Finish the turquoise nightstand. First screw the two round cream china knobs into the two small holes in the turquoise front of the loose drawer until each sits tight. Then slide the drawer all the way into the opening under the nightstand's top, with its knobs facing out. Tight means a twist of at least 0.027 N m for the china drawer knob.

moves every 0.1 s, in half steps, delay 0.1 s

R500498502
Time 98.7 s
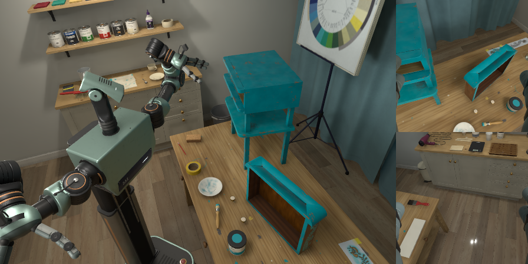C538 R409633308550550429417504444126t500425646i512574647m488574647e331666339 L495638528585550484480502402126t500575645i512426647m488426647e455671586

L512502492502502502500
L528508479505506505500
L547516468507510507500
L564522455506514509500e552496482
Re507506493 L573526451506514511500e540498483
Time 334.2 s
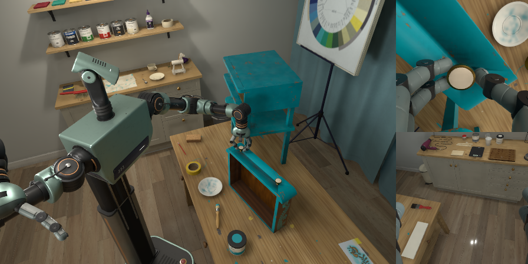C538 R409615308550550429417504444126t500425646i512574647m488574647e331648339 L538747518499600500406500533022t500521645i512482646m488481646e475703563

L498496500500614500500
L498498500498614500500t500491497i500505498m500506498
L498496500498614500500m500505498
L500496500500612500500i500505499
L500496500500614498500
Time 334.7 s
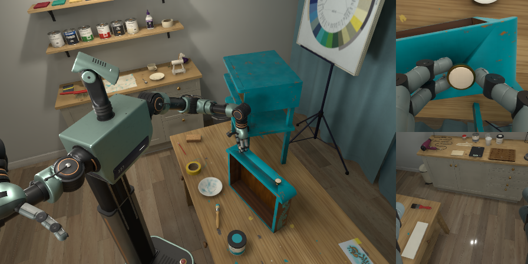C538 R409615308550550429417504444126t500425646i512574647m488574647e331648339 L539747518499600500479500598023t500521645i512481646m488481646e475703564

L498496500498612498500
L498496500498614500500
L498498498500614500500
L498498498500612498500
L496496499500614498500
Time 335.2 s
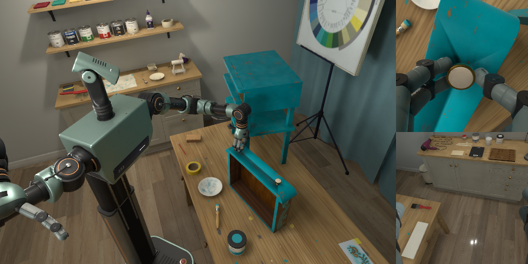C538 R409615308550550429417504444126t500425646i512574647m488574647e331648339 L539748518499600500574500568022t500521645i512481646m488481646e475703563

L496496499500612500500
L496496499500612500500
L496496499498616500500
L496496501498608500500
L496496501500566500500
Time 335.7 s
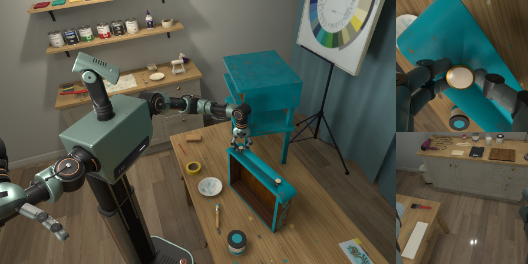C538 R409615308550550429417504444126t500425646i512574647m488574647e331648339 L539747518500600499596500472022t500521645i512481647m488481646e475703563

L496496501500526500500
hold
hold
L498496502500496500500t500494498i500504498m500504499
L498496502500492500500t500498500i500501500m500501500
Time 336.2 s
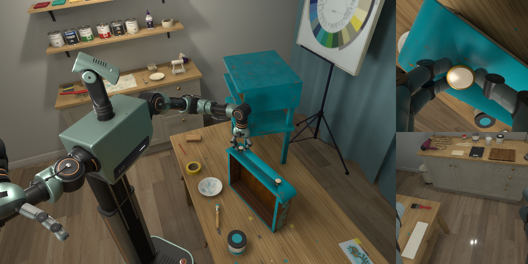C538 R409615308550550429417504444126t500425646i512574647m488574647e331648339 L539747518499600499589500454022t500521645i512481647m488481646e475703564

L496496501500488498500t500501500i500499500m500499500
L496496501500478498500t500502500i500498500m500498500
L498498502500444500500t500503500i500497500m500497500
L498498500500408502500t500503500i500496500m500496500
L498498500500390502500m500497500
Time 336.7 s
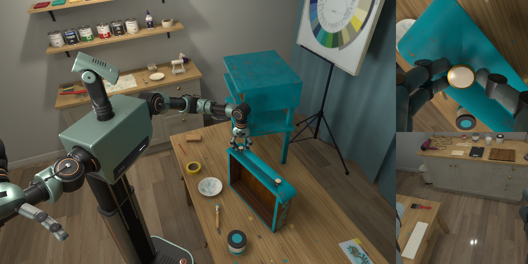C538 R409615308550550429417504444126t500425646i512574647m488574647e331648339 L539747518500600499599500483029t500524646i512479647m488478646e475702564

L498500502502390500500i500497500m500498500
L500500502502388500500
L498498502500388500500i500498500m500499500
L498498502500390500500m500499500
L498498502500390500500
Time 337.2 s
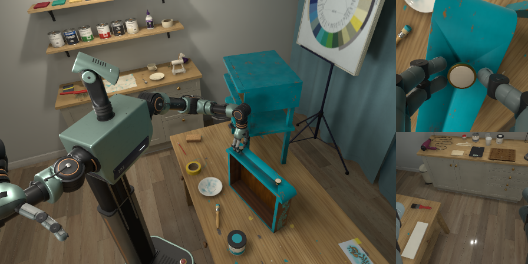C538 R409615308550550429417504444126t500425646i512574647m488574647e331648339 L539747518500600500566500575034t500526646i512475647m488476646e475703563

L498498502500386500500
L498498502500388500500
L498498502500388502500
L498498502500386502500
L498498502500386500500
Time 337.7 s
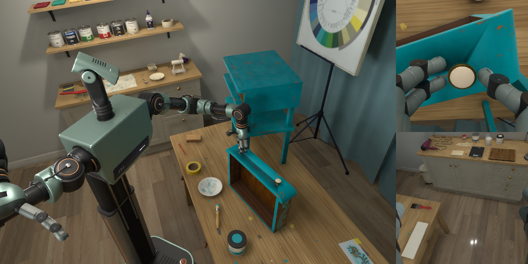C538 R409615308550550429417504444126t500425646i512574647m488574647e331648339 L539747518499600500470500596034t500526646i512474647m488475646e475703563

L498498500500390500500
L498498502500386500500
L498498502500386500500
L498498502500388500500
L498498502500390500500
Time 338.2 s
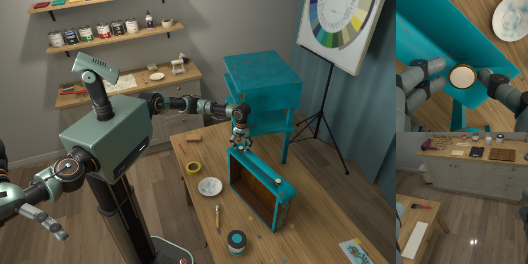C538 R409615308550550429417504444126t500425646i512574647m488574647e331648339 L539747518500600500403500525034t500526646i512474647m488475646e475703563

L498500502500388500500
L498500502500388500500
L498498500500386500500
L498498500500386502500
L498498502500390502500
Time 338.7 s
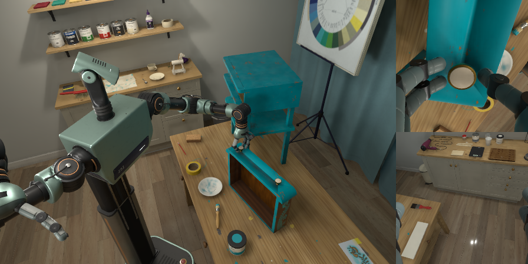C538 R409615308550550429417504444126t500425646i512574647m488574647e331648339 L539747518500600500429500430034t500526646i512474647m488475646e475703564

L498498502500390500500
L498498502502390500500
L498498502502388500500
L498498502500386500500
L498498502500394500500
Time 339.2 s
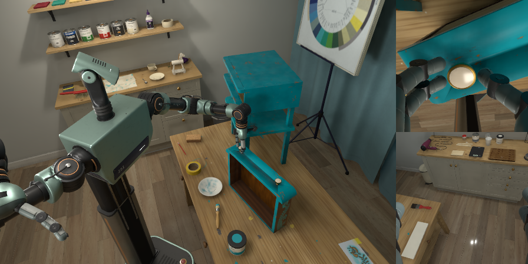C538 R409615308550550429417504444126t500425646i512574647m488574647e331648339 L539747518500600500521500402034t500526646i512474647m488475646e475703563

L498498502500432500500
L500498502500474500500
hold
hold
L498500500500506500500t500495500i500505500m500504500
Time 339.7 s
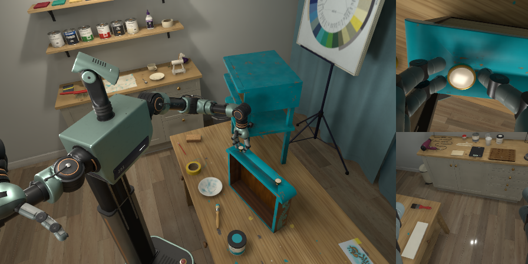C538 R409615308550550429417504444126t500425646i512574647m488574647e331648339 L539747518500600500559500419034t500526646i512474647m488475646e475703563

L498498500500516500500
L498498502500552500500t500495500i500505500m500504500
L498498502500590500500t500498499i500501499m500501500
L498498502498608500500t500495498i500503499m500502499
L498498502498612498500t500491497i500505498m500505498
